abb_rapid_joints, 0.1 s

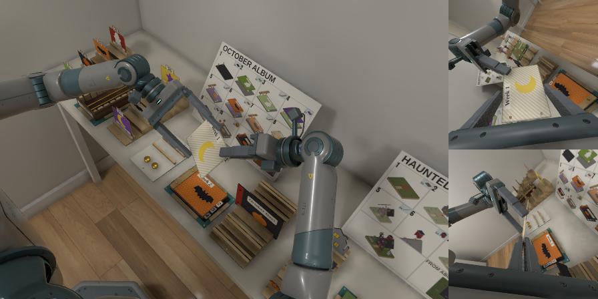R joints 49 31 -34 96 -75 92 4, 572 -81 255, -24 79 -56, 64 -31 -70, 5. L joints 45 37 -46 117 -99 59 -75, 570 9 231, 18 -84 -52, -64 30 -71, 109. Torso joints 758. Base. Camera 170 -423 922, 47 41 -78, 70 -71 5
T_ROB_R: MoveAbsJ [49.5,31.4,-33.6,96.0,-75.1,91.5,3.9], vmax, fine, tool0;
T_ROB_R: g_MoveTo 5.2;
T_ROB_L: MoveAbsJ [44.9,37.0,-45.5,116.9,-99.1,58.9,-75.4], vmax, fine, tool0;
T_ROB_L: g_MoveTo 109.3;
Set_torso [758.4];
Set_base [0.0,0.0,0.0];

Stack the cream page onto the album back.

T_ROB_R: MoveAbsJ [49.5,31.3,-33.6,95.9,-75.1,91.5,4.0], vmax, fine, tool0;
T_ROB_R: g_MoveTo 33.2;
T_ROB_L: MoveAbsJ [44.9,37.0,-45.5,116.9,-99.1,58.8,-75.4], vmax, fine, tool0;
T_ROB_L: g_MoveTo 105.0;
Set_base [0.1,-0.1,0.0];
